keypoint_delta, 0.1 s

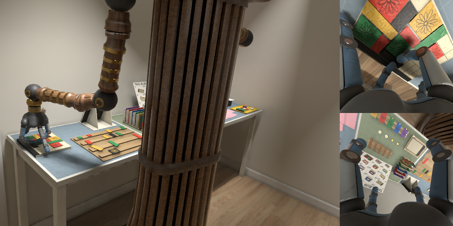R 75 224 1825, 0 100 0, -83 0 -56, 195, tips 0 -110 179, 109 0 179, 0 109 179, -109 0 179. L -653 645 1290, -1 100 0, 67 0 74, 10, tips 0 15 163, 140 0 163, 0 -15 162, -140 0 163. Base. Camera 1470, 3 29 96, 99 -11 0

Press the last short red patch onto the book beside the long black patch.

R501500499500499501500500501 L543486515515500513491501487t500508501i505500496m500491501r495500495 B500500500
